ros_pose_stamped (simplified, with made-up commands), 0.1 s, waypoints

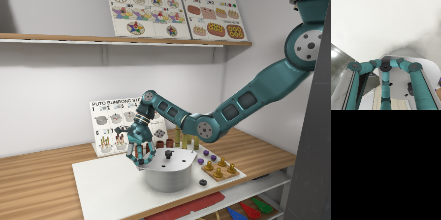R 373 406 129, 3 -5 -100, 67 -74 6, 24, tips 0 -21 151, 17 10 151, -17 10 151. Base. Camera -419 351 573, 96 -4 -28, -4 -100 2
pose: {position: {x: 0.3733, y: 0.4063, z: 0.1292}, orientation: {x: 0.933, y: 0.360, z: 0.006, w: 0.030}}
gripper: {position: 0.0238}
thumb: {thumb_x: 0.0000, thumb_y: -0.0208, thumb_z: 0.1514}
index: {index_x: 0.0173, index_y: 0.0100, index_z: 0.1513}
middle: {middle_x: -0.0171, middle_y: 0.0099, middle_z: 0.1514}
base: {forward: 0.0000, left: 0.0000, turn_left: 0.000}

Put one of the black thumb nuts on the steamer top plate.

pose: {position: {x: 0.3733, y: 0.4064, z: 0.1288}, orientation: {x: 0.933, y: 0.360, z: 0.007, w: 0.030}}
gripper: {position: 0.0089}
thumb: {thumb_x: 0.0000, thumb_y: -0.0102, thumb_z: 0.1466}
index: {index_x: 0.0045, index_y: 0.0021, index_z: 0.1452}
middle: {middle_x: -0.0042, middle_y: 0.0019, middle_z: 0.1445}
